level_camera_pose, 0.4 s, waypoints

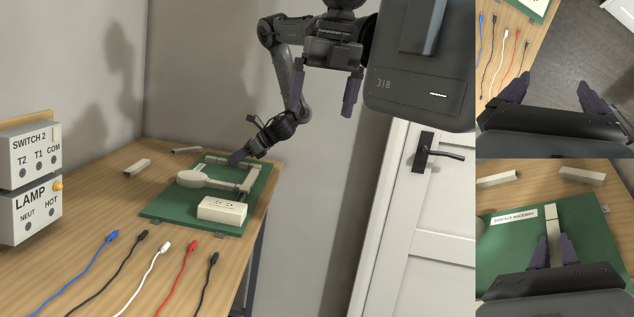R 34 427 1374, -73 67 16, 21 0 98, 25. L 169 117 762, -2 100 2, 99 2 12, 94. Base. Camera 451, 3 29 96, 99 -12 0
R508607594427567516521500598025 L542529441498600502599502512094 B500500500

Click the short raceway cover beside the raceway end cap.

R509611592427567516521500598017 L542529440
